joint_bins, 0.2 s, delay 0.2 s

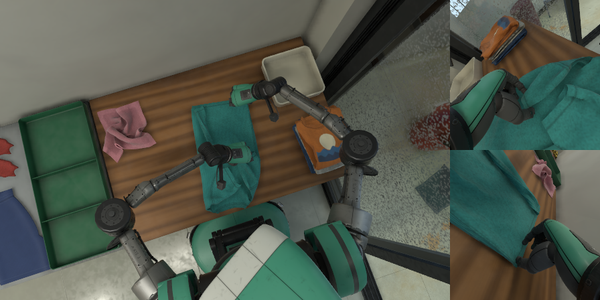R joints 93 40 -101 70 124 -44 -78, 630 -151 16, 25 -1 -97, 10 99 2, 16, tips 14 25 124, 15 68 125, 6 43 74, -10 40 66, -22 39 60. L joints 93 26 -102 101 101 -43 -32, 403 -81 25, -1 -1 -100, 13 99 -1, 20, tips 15 -22 125, 15 -71 125, 6 -44 74, -10 -40 66, -22 -39 59. Torso joints 204. Base. Camera 282 23 1164, 16 -5 -99, -31 -95 0

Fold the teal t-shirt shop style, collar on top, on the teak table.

128 127 128 128 128 128 128 23 128 133 128 128 123 128 128 128 128 128 128 128 128 128 128 128 128 128 128 128 128 128 35 128 123 128 128 131 128 128 128 128 128 128 128 128 128 128 128 128 128 128
